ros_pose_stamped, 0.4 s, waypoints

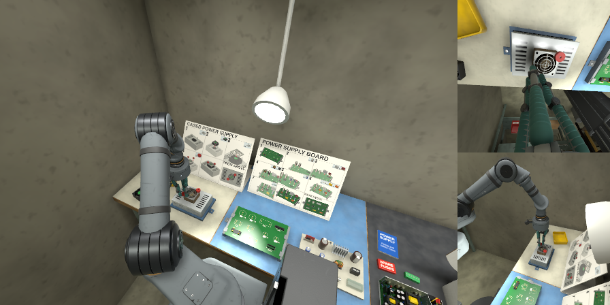R 427 -376 107, 0 0 -100, -65 -76 0, 20. Base. Camera -25 92 886, 32 -69 -65, -91 -42 0
pose: {position: {x: 0.4267, y: -0.3763, z: 0.1066}, orientation: {x: 0.938, y: -0.347, z: 0.002, w: 0.001}}
gripper: {position: 0.0199}
base: {forward: 0.0000, left: 0.0000, turn_left: 0.000}

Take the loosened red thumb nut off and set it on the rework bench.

pose: {position: {x: 0.4268, y: -0.3761, z: 0.1064}, orientation: {x: 0.996, y: 0.087, z: -0.003, w: 0.003}}
gripper: {position: 0.0103}
base: {forward: -0.0001, left: 0.0000, turn_left: 0.000}
